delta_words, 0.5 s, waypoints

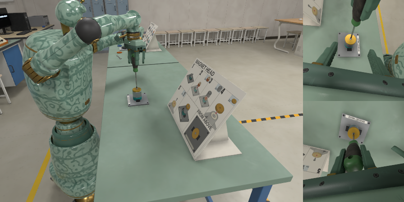R -97 307 1008, 0 100 -1, -62 1 78, 32. L -98 332 1107, -2 68 -74, -100 -1 3, 72. Base. Camera 540, -1 48 88, 100 2 0

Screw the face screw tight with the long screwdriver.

R right 1 down 3 away 2 cw 60 close 32 L right 1 B500500500
